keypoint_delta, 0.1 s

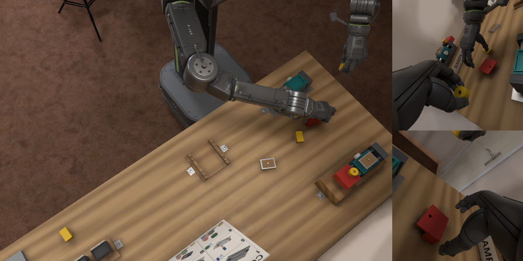R 417 1089 509, 19 98 -4, 95 -17 25, 71, tips 12 -3 104, 20 81 106, 5 81 105, -8 34 56, -18 33 50. L 498 996 654, 3 99 -11, 6 11 99, 18, tips 13 -24 105, 20 -55 105, 5 -54 105, -8 -36 47, -18 -35 43. Base. Camera 1955, 0 92 39, 100 0 0

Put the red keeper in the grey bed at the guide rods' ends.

R500500500504499501495500499i500499500m500500500l499500499 L500500500499498485501501515t501487497i499508498m500505498r500501501l500500500 B500500500
